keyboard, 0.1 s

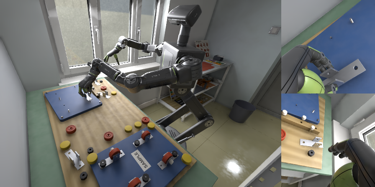R -227 390 1117, 1 100 0, -95 1 -30, 96, tips 15 -12 123, 21 106 124, 4 106 125, -13 107 122, -28 104 102. L -332 485 744, 2 100 3, 71 -3 70, 23, tips 15 -28 124, 23 -66 125, 6 -66 125, -10 -43 56, -22 -41 51. Base. Camera 565, 4 52 85, 100 -8 0

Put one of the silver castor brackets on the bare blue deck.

L> f3 x15
